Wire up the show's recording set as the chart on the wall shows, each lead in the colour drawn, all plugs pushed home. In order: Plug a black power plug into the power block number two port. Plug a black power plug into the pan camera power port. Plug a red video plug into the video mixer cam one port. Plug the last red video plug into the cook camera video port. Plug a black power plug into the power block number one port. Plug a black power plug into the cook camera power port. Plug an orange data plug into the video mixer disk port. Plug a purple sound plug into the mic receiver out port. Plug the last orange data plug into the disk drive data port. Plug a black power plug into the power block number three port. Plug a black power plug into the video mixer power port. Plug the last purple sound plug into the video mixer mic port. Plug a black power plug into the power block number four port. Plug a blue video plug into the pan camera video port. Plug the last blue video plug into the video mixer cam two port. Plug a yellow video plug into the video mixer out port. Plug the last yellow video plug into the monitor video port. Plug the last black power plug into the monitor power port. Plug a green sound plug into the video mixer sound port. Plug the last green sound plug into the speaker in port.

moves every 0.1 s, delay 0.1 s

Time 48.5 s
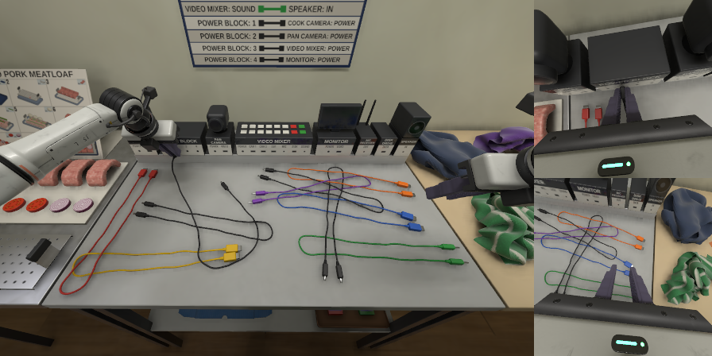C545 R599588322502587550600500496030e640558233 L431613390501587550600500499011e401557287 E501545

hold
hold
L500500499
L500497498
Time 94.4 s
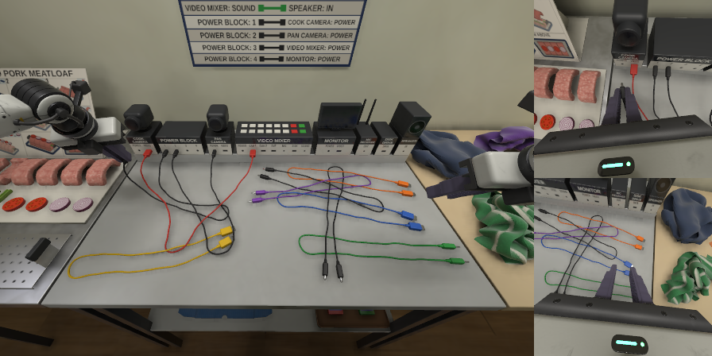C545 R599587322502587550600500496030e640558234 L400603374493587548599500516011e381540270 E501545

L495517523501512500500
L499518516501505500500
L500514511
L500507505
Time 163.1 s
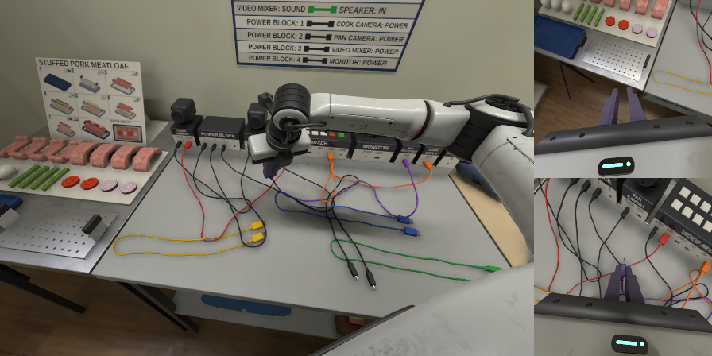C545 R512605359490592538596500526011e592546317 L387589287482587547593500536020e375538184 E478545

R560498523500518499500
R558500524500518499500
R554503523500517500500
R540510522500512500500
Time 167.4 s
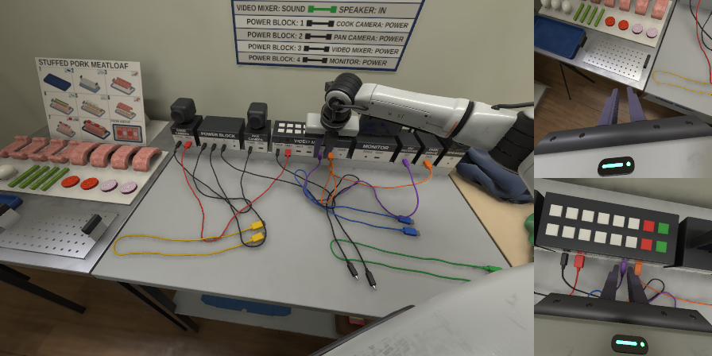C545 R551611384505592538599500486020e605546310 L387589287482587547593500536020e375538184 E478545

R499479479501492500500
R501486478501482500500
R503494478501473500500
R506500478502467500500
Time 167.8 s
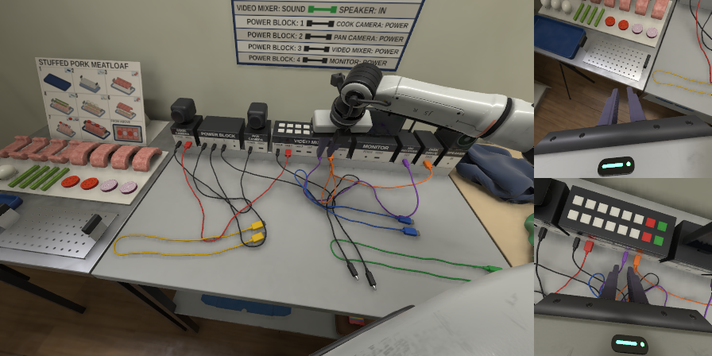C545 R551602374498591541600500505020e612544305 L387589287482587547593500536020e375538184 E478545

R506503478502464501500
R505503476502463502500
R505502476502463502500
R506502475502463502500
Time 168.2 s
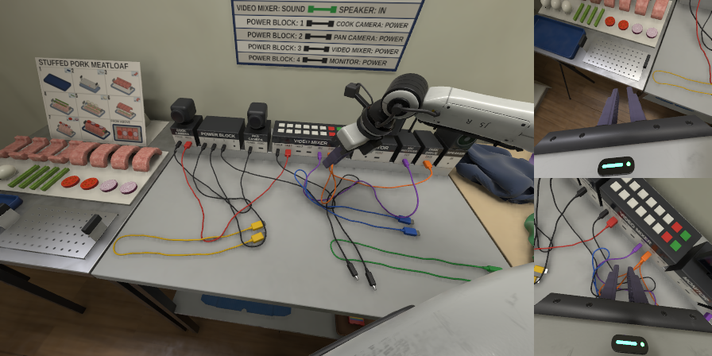C545 R553603364475590537583500556020e625542292 L387589287482587547593500536020e375538184 E478545

R506503475501462502500
R507503475501462502500
R507502474501463503500
R508502473501463503500
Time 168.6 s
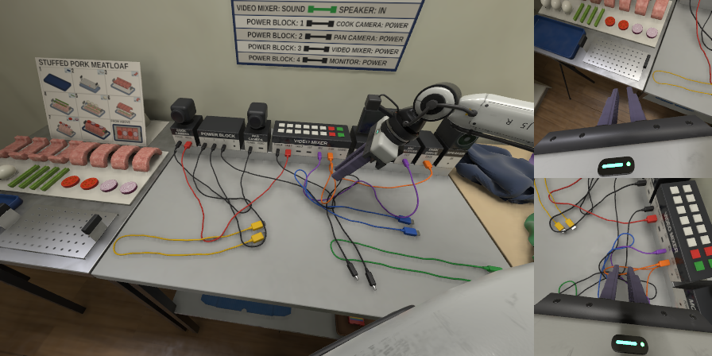C545 R556604353456588519540500592020e632540282 L387589287482587547593500536020e375538184 E478545

R509502473501462503500
R509503473500462503500
R509503472499462502500
R511503472499462502500
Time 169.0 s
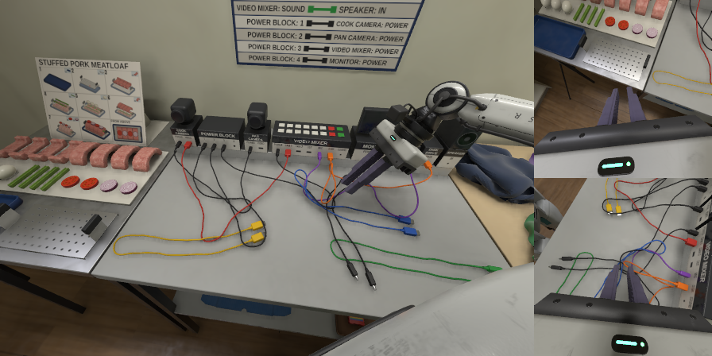C545 R560605341449585492485500599020e632540281 L387589287482587547593500536020e375538184 E478545

R512502472499463502500
R512502472498463502500e491502516
R513503473498462502500
R514502474498462502500
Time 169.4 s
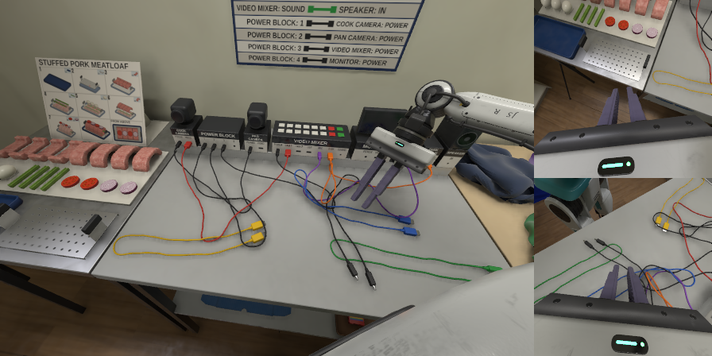C545 R564606330456584467439500580020e629542287 L387589287482587547593500536020e375538184 E478545

R515503474497463501500
R516503475497463501500
R516502475497463501500
R516502476498463500500
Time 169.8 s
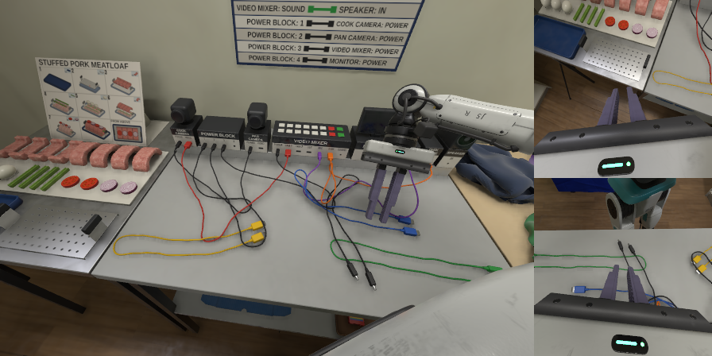C545 R571607317483581443404500528020e624544293 L387589287482587547593500536020e375538184 E478545

R515502480498468500500
R511501486498477499500
R506501492499486499500
R502501497499494500500
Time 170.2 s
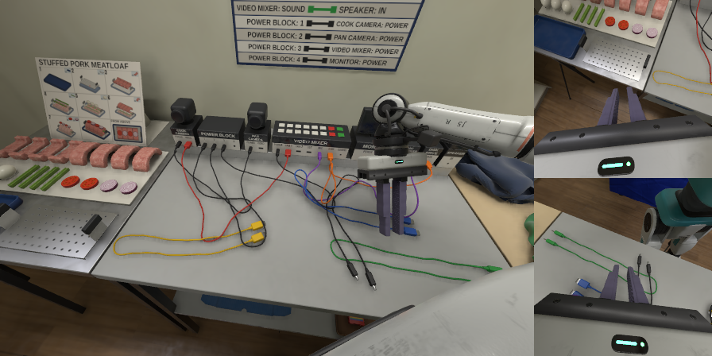C545 R577608310509579439401500485020e622546296 L387589287482587547593500536020e375538184 E478545

R501500499
hold
hold
hold
R492501499
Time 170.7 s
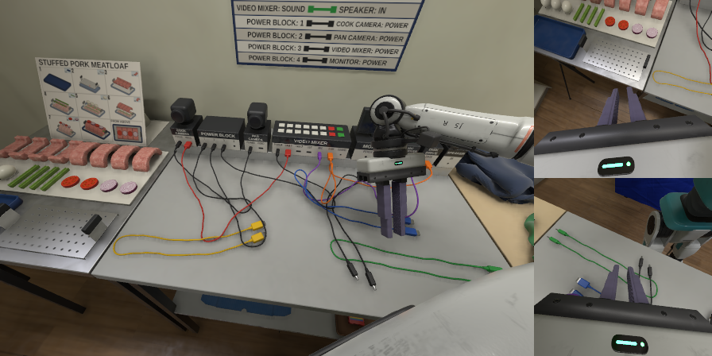C545 R577608309511579439402500483020e622546296 L387589287482587547593500536020e375538184 E478545

R482503497
R468504494e485502515
R459506493
R460510493
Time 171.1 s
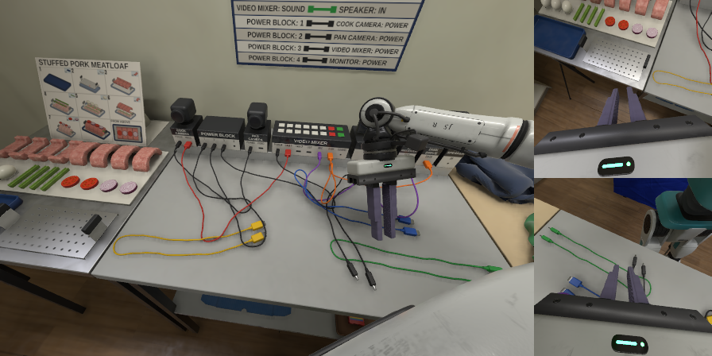C545 R569609308511579439402500483020e618547300 L387589287482587547593500536020e375538184 E478545

R467514494
R480514496
R492512498
R498507499
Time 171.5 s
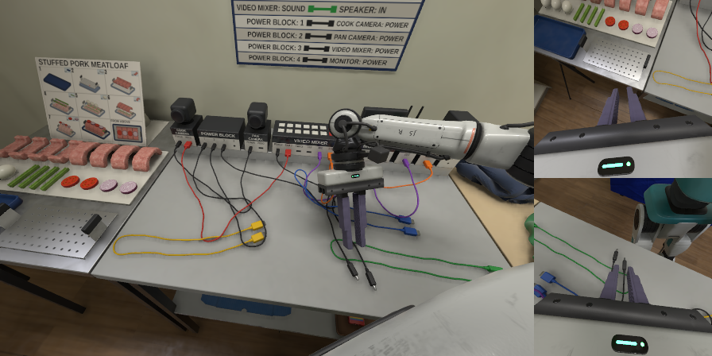C545 R555614305511578439402500482020e610550306 L387589287482587547593500536020e375538184 E478545

R500502500
hold
hold
R500500500
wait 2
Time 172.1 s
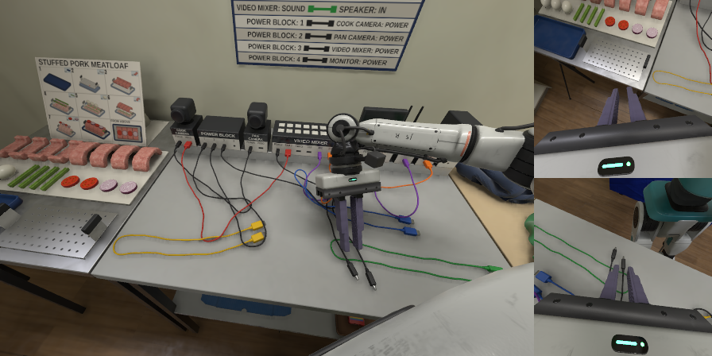C545 R555616305510579439401500483020e610551306 L387589287482587547593500536020e375538184 E478545

R501503495500499500500
R501506490500498500500
R502510484501496500500
R503513482501495500500
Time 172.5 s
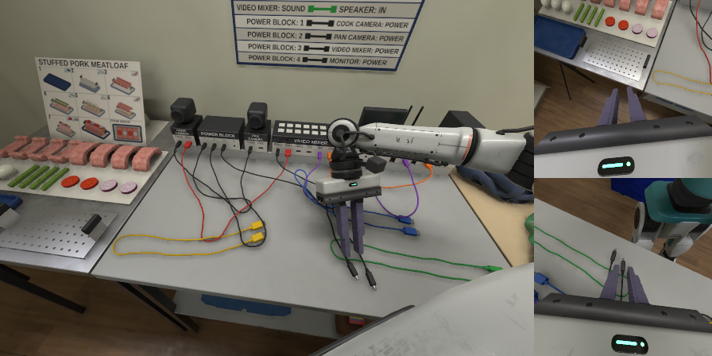C545 R555618302512579440402500481020e611551305 L387589287482587547593500536020e375538184 E478545

R502515486
R501515492500499500500
R501511497
R500508499
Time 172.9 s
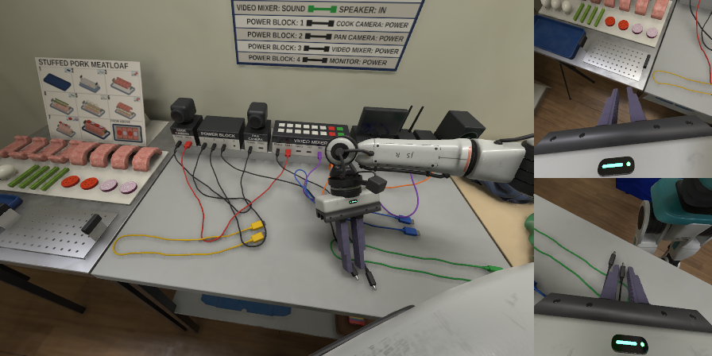C545 R556624297514579440403500476020e612553304 L387589287482587547593500536020e375538184 E478545

hold
hold
R500500500500499500480
hold
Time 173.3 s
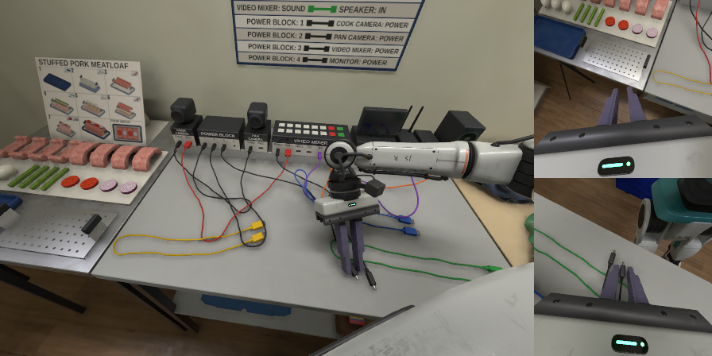C545 R556625297514579441403500476020e611554304 L387589287482587547593500536020e375538184 E478545

hold
hold
hold
hold
R499492502
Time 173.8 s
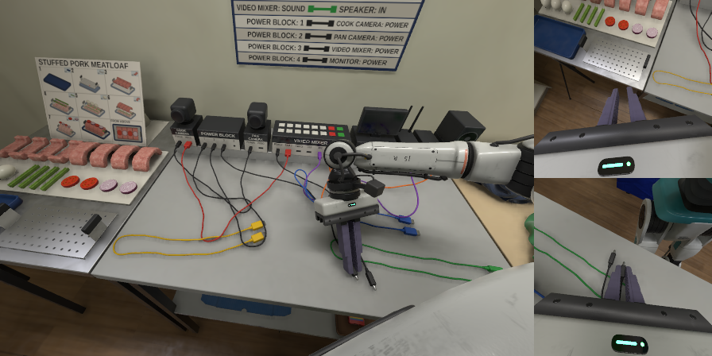C545 R556625297515579441403500476011e611554304 L387589287482587547593500536020e375538184 E478545

R499483504500501500500
R498475506500502500500
R496470506500506500500
R494474502500515500500
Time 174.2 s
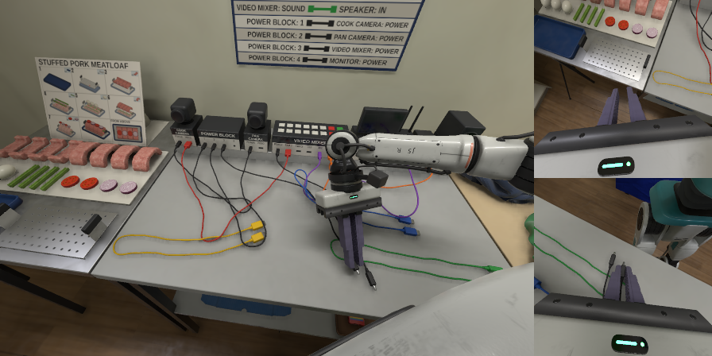C545 R555619298514579441403500477011e612552305 L387589287482587547593500536020e375538184 E478545

R491483497499525500500
R489489493499532500500
R489492492499536500500
R488493492500538500500
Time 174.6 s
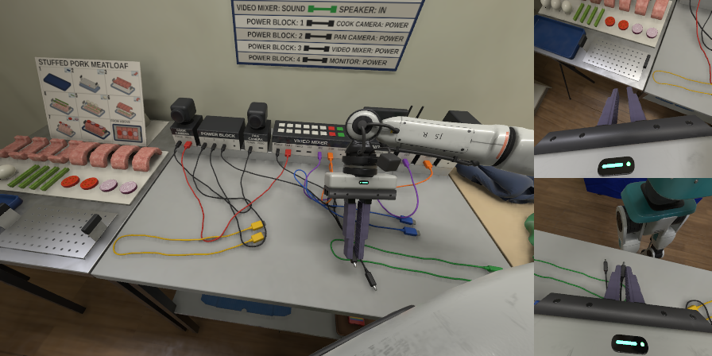C545 R552610298494579439401500511011e619548298 L387589287482587547593500536020e375538184 E478545

R488493493500538501500
R489493495500537501500
R489493498500537501500
R483492507500536501500
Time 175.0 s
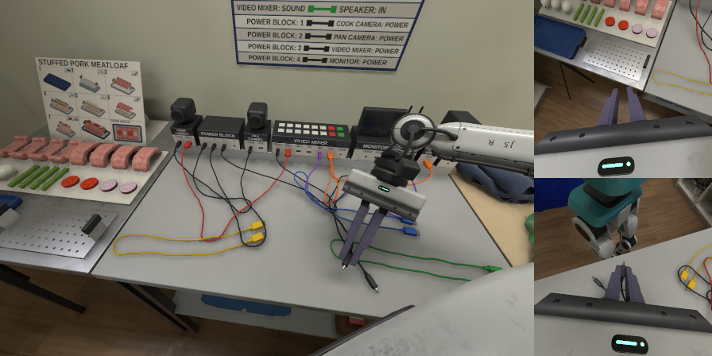C545 R547607295461579453423500563011e632542282 L387589287482587547593500536020e375538184 E478545

R477492518500536500500
R469493533499535500500
R463494544500535501500
R460497550500535500500
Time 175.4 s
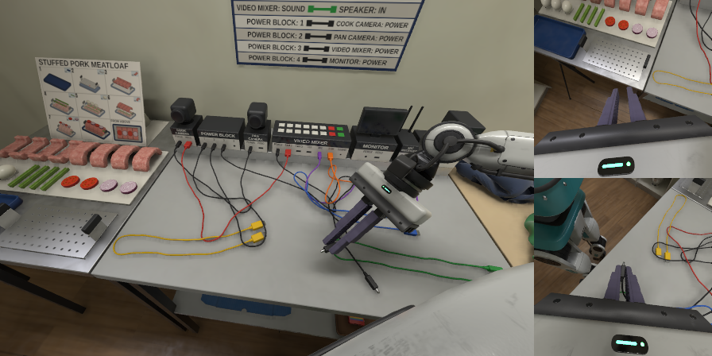C545 R537604303443579480467500594011e636538274 L387589287482587547593500536020e375538184 E478545

R461499551501535500500
R462499550501534500500e479511536
R463500549501534500500
R464500550501534500500
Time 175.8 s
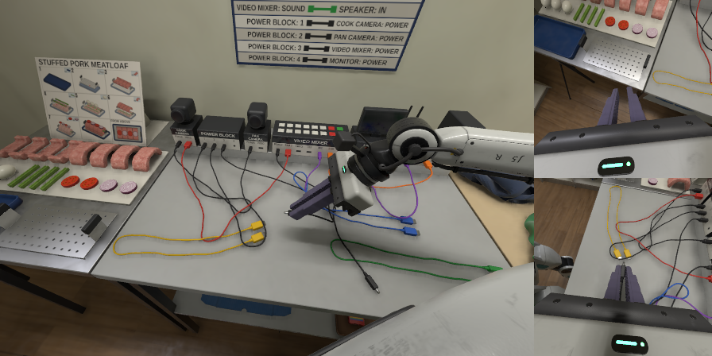C545 R520603324440579510518501598011e629543287 L387589287482587547593500536020e375538184 E478545

R464500550501535500500
R464499552502536500500
R465499552502536500500
R466500550501536499500e429512537
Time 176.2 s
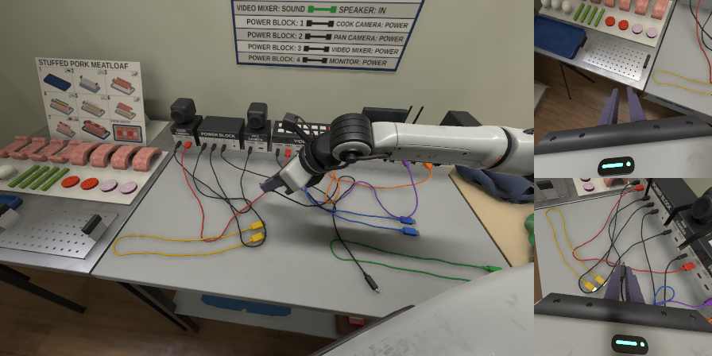C545 R504603346453579539564501577011e610550306 L387589287482587547593500536020e375538184 E478545

R466500549501536499500e423506531
R466499549502536499500
R467499547502535499500
R471500541501531500500
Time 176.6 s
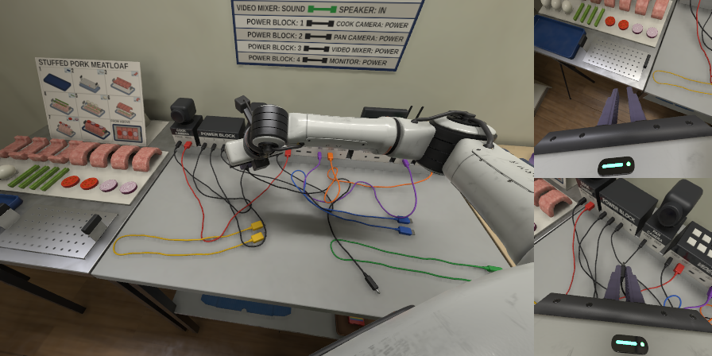C545 R489603368480579557594500533011e578554320 L387589287482587547593500536020e375538184 E478545

R475501536501527500500
R481505531502522499500
R489513526502514499500
R496517521501507500500
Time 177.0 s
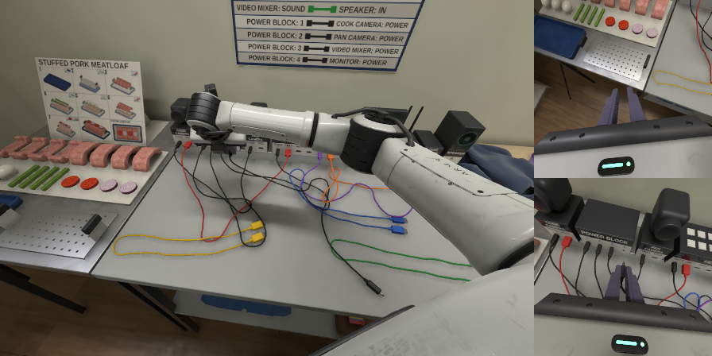C545 R478605384505579561600500492011e547553319 L387589287482587547593500536020e375538184 E478545

R500515515
R501510508
R501505503
hold
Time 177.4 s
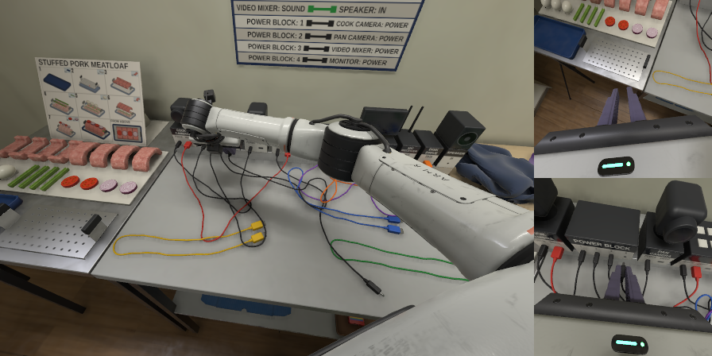C545 R477611391508579561599500486011e540555317 L387589287482587547593500536020e375538184 E478545

hold
hold
hold
R502501506500501500500
R503502511
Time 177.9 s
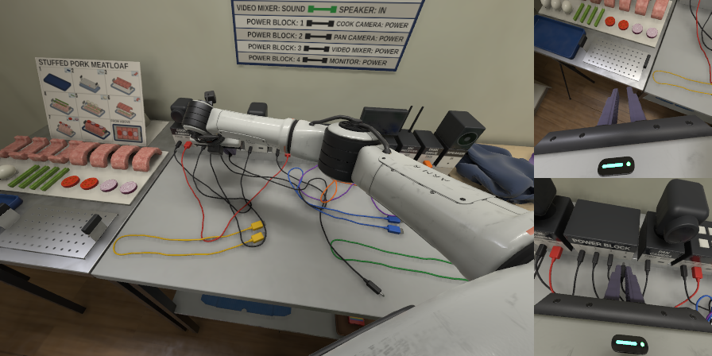C545 R478611391509579561599500486011e540555317 L387589287482587547593500536020e375538184 E478545

R502502512
R501500509
R501499508
R502500510
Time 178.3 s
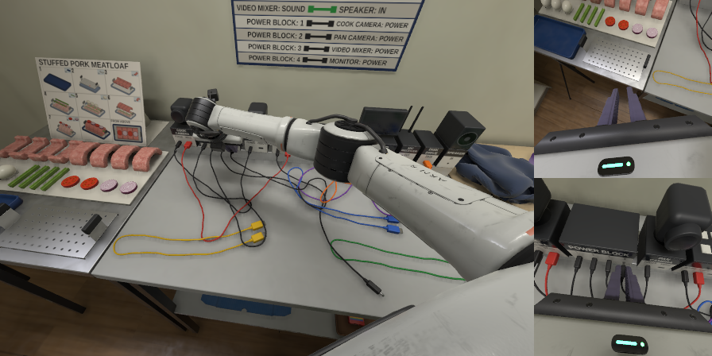C545 R478612395509579560599500486011e538555317 L387589287482587547593500536020e375538184 E478545

R502500512
R502500513
R503500513
R502500509
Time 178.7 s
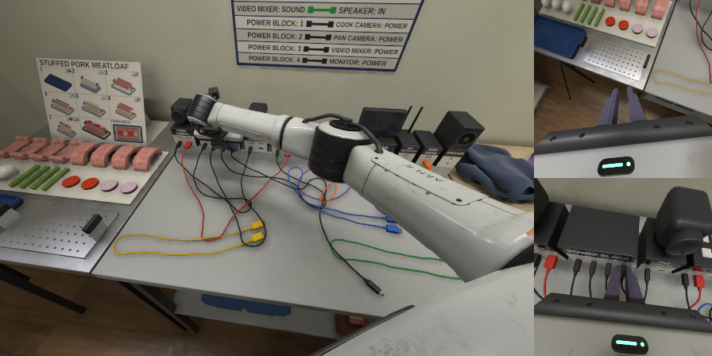C545 R479612397509580559599500485011e535554316 L387589287482586547593500536020e375538185 E478545

R501500504
R501500499
R501500498
hold
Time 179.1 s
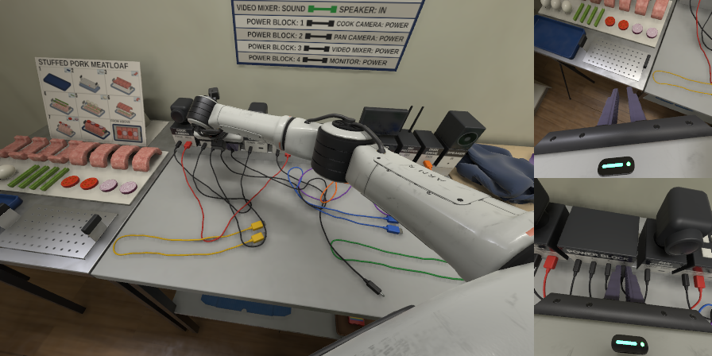C545 R479612397509579561599500486011e537554316 L387589287482587547593500536020e375538184 E478545

hold
hold
R500500499500500499510
R500500498500500499509
hold
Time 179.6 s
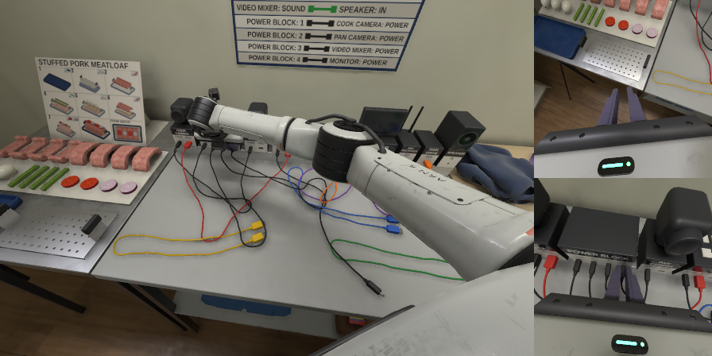C545 R479612397509578561599500486011e537554316 L387589287482587547593500536020e375538184 E478545

hold
R500499499
R500494496
R500488491
